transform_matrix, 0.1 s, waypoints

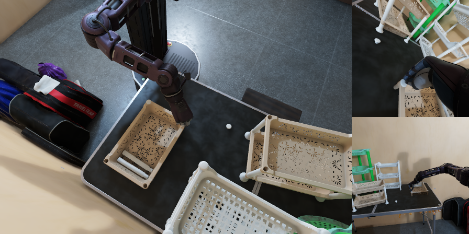R 407 -528 768, 6 -4 -100, 87 -50 7, 0, tips 13 38 103, 20 42 105, 5 40 104, -9 36 47, -18 35 42. Camera 506 -802 1475, -18 35 -92, 88 48 1
matrix: 0.498 0.865 0.062 0.407 0.867 -0.496 -0.038 -0.528 -0.002 0.073 -0.997 0.768; gripper: 0.000; thumb: 0.013 0.038 0.103; index: 0.020 0.042 0.105; middle: 0.005 0.040 0.104; ring: -0.009 0.036 0.047; little: -0.018 0.035 0.042

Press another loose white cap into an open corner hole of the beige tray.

matrix: 0.497 0.865 0.066 0.409 0.868 -0.496 -0.033 -0.527 0.004 0.073 -0.997 0.770; gripper: 0.001; thumb: 0.015 0.049 0.098; index: 0.018 0.035 0.102; middle: 0.005 0.035 0.101; ring: -0.009 0.036 0.046; little: -0.018 0.034 0.043
